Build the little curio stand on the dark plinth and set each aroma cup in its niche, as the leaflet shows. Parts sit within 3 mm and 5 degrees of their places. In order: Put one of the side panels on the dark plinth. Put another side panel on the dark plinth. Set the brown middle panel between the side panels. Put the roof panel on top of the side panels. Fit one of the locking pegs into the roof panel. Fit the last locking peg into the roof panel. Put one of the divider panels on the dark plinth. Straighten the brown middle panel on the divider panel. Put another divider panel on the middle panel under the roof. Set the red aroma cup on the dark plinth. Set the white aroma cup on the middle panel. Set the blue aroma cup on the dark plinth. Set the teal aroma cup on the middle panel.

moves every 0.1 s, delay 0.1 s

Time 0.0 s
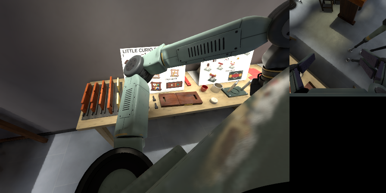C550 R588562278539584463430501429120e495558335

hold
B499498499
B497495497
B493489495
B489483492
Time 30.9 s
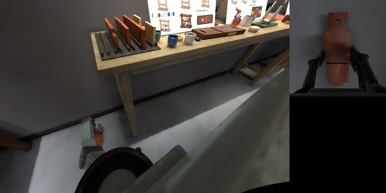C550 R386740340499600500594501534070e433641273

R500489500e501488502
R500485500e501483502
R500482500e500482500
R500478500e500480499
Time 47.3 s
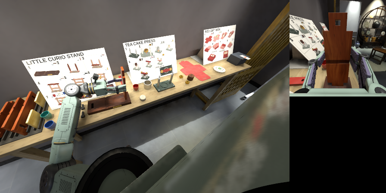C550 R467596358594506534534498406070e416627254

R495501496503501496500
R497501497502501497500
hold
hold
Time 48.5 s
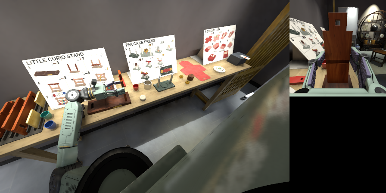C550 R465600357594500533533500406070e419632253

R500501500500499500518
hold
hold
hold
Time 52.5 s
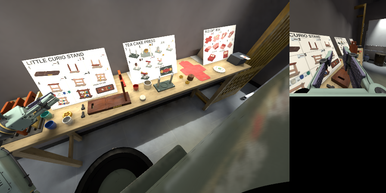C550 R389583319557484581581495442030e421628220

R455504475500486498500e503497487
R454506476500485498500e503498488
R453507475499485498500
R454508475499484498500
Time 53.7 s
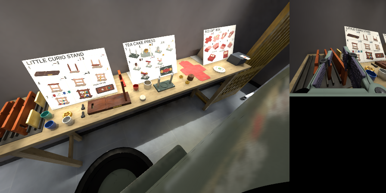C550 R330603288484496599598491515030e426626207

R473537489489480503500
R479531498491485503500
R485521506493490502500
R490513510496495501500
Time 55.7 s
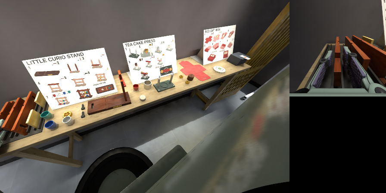C550 R313619304462509592592500539030e420625217

hold
hold
hold
R500500500500500500470
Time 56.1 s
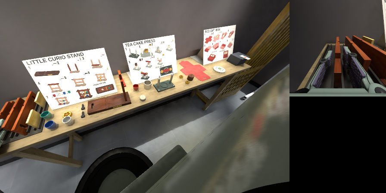C550 R313619304461509592592500539030e420625217

hold
hold
hold
hold
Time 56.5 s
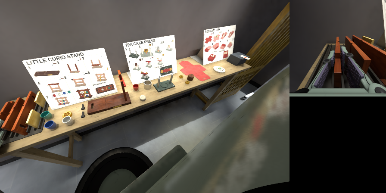C550 R313619304461509592592500539012e420625217

hold
hold
hold
hold
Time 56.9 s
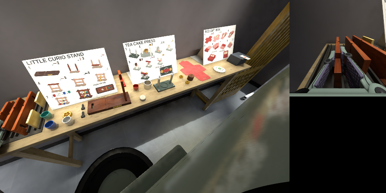C550 R313619304461509592592500539012e420625217

hold
R500489501
R499477501
R499464501
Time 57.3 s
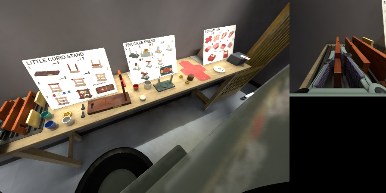C550 R312614305461509592592500539012e419623216

R502458501500501500500
R512456501498504498500
R524457501497508495500
R536461501494511493500
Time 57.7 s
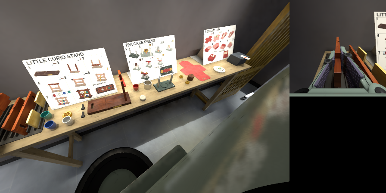C550 R317596305467513593594498534012e416613210

R544468503492513491500
R546473503491514490500
R547474504490514490500
R548474505488513490500
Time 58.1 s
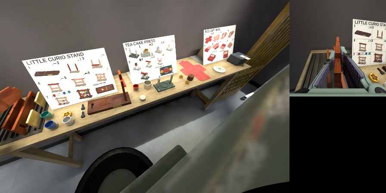C550 R337583306488530595598487516012e415599203

R548475506487513490500e494458494
R548475507485512490500e494456498
R548477508484511490500
R548479510482510490500
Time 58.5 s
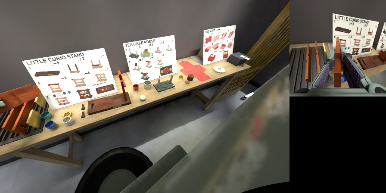C550 R358573309510550586597475504012e412582202

R549481512480508491500
R549483515479507492500
R548485517477506493500
R547489520475504495500
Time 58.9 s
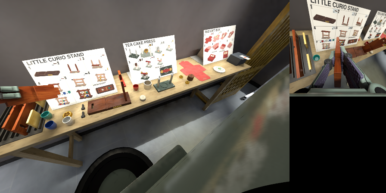C550 R379566315525573563593464504012e410561210

R546493522474503496500
R543499526473501498500
R540504530473499500500
R534511532473498503500e501471561
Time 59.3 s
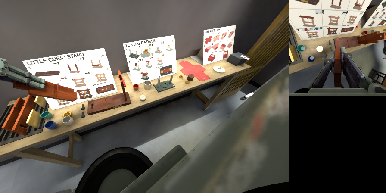C550 R398565326528591529592466517012e409542229

R530516534474497504500e501483567
R524522533478497505500
R518526530482497505500
R511526519489498504500
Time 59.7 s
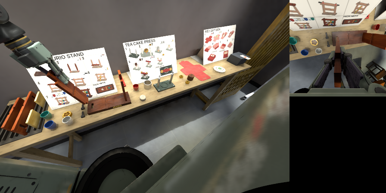C550 R409574340522598496593481531012e411536256

R505525510495499502500
R501518503499500501500
R500511500
R500505500500500500500
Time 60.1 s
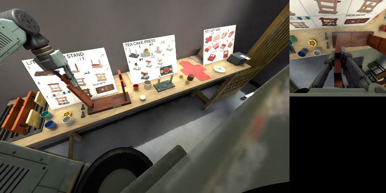C550 R410582343519598492593485532012e410538260

hold
hold
hold
hold
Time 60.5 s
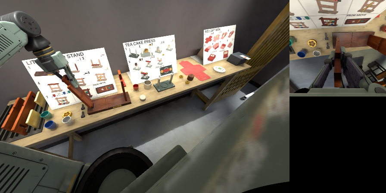C550 R410583343519598492593484532012e410538260

R501503501
R501506501499500500500
R499505501
R497502502
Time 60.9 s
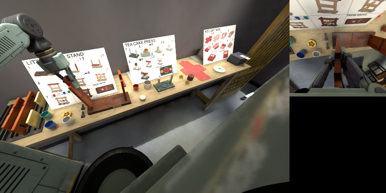C550 R410585343519598491593485532012e410539260

R497501502
hold
R502500500500500502500
R506500499500500505500
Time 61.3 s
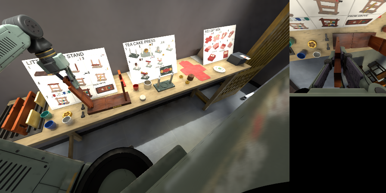C550 R410585344519598491593485532012e410539261

R510501499500500506500
R511501499500500507500e500499496
R510501499500500507500e498502497
R510501499500499506500e499501498
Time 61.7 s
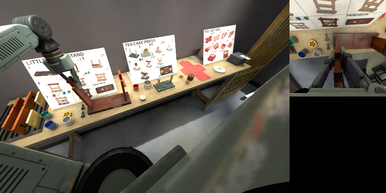C550 R414586343508599491595495532012e410538259

R508501500500499504500e500500499
R505501500500500503500
R503500500
hold
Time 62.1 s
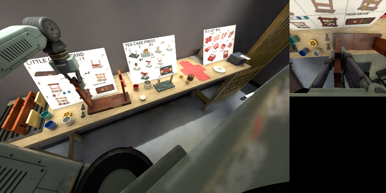C550 R416586343503600492594500533012e410538259

hold
hold
hold
hold
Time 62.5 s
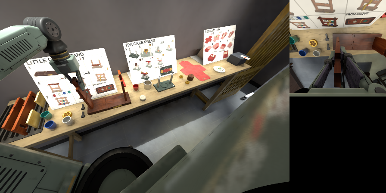C550 R417586343503600492594500533012e410538259

hold
hold
R501499500
hold
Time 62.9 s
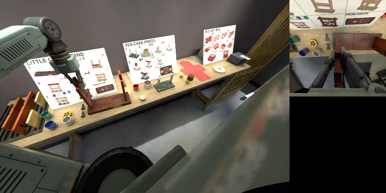C550 R417586343503600492594500533012e411538259

hold
hold
R500503500
R500506500
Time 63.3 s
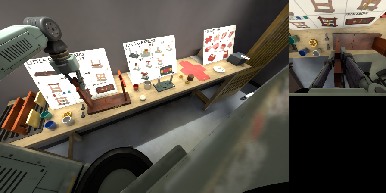C550 R417587343503600492594500533012e410538259

R499507500
R499505501
R500503501
R500501500
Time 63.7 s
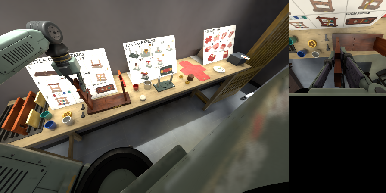C550 R417589343503600491594500533012e410539259

hold
hold
R500501500500500500518
hold
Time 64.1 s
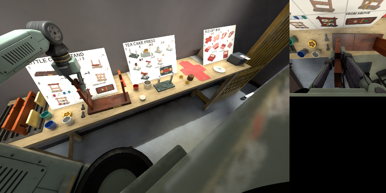C550 R417589343503600492594500533013e410539259

hold
hold
hold
hold
